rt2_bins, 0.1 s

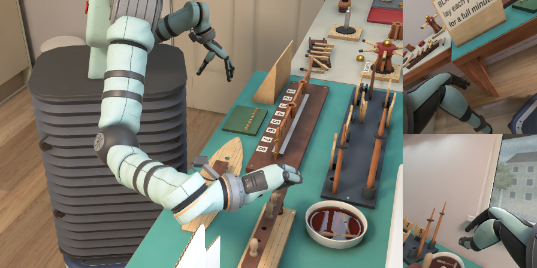R 343 -639 155, 70 45 -56, 71 -29 65, 7, tips 13 25 105, 13 53 106, 5 37 62. L 292 143 -20, -23 -13 -96, -97 9 22, 81, tips 13 10 103, 18 -89 104, 3 -90 105. Base. Camera 116 -1398 764, 7 84 -54, 100 -9 -1

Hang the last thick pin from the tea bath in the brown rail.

0 131 128 127 118 130 139 233 128 128 128 128 128 128 128 128 128 128 128 128 128 128 128 0 128 128 128 128 128 128 128 128 128 128 128 128
